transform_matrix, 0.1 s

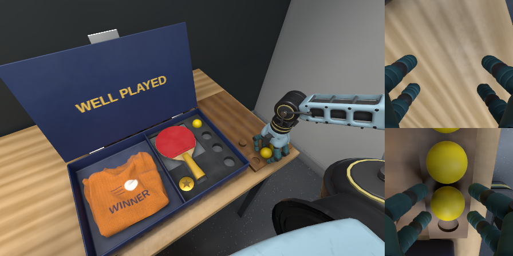R 303 -469 836, 0 0 -100, -100 -1 0, 42, tips 19 -30 131, 19 29 131, -19 30 131, -19 -29 131. L 396 286 991, 0 0 -100, -87 50 0, 69, tips 19 43 131, 19 -42 131, -19 -43 131, -19 43 131. Base. Head -32 49. Camera 119 -42 1403, 56 -34 -75, -52 -85 0
right matrix: 0.010 -1.000 -0.001 0.303 -1.000 -0.010 0.001 -0.469 -0.001 0.001 -1.000 0.836; gripper: 0.042; thumb: 0.019 -0.030 0.131; index: 0.019 0.029 0.131; middle: -0.019 0.030 0.131; ring: -0.019 -0.029 0.131
left matrix: -0.498 -0.867 -0.002 0.396 -0.867 0.498 -0.003 0.286 0.004 0.000 -1.000 0.991; gripper: 0.069; thumb: 0.019 0.043 0.131; index: 0.019 -0.042 0.131; middle: -0.019 -0.043 0.131; ring: -0.019 0.043 0.131
base: 0.000 0.000 0.000
head: -0.551 0.851

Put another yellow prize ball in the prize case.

right matrix: 0.009 -1.000 0.001 0.303 -1.000 -0.009 0.000 -0.469 0.000 -0.001 -1.000 0.834; gripper: 0.043
left index: 0.019 -0.043 0.131
head: -0.548 0.850
